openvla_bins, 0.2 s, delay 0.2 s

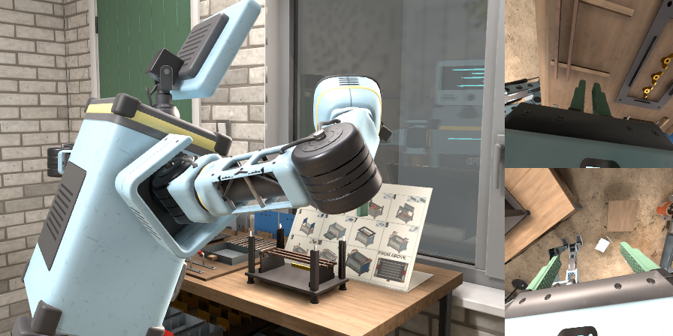R 171 69 971, 1 99 11, 46 10 -88, 110. L -306 188 1739, 1 99 10, 69 -8 72, 14. Base. Camera 482, 0 -99 -11

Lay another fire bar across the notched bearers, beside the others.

128 128 128 128 128 128 255 94 134 141 128 128 128 33 128 128 128
